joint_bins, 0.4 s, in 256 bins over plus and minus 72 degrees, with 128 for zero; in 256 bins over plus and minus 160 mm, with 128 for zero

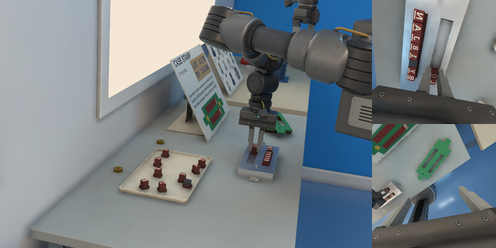R joints -35 140 50 110 -76 37 150, 466 -341 332, 0 0 -100, 0 -100 0, 110. L joints 96 -1 -112 105 -67 0 127, 422 10 40, 0 0 -100, 93 37 0, 15. Torso joints 764. Camera -222 1287 561, 55 -77 -31, -80 -60 7

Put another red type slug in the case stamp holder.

128 128 128 128 128 128 128 255 128 128 128 129 128 128 128 70 128
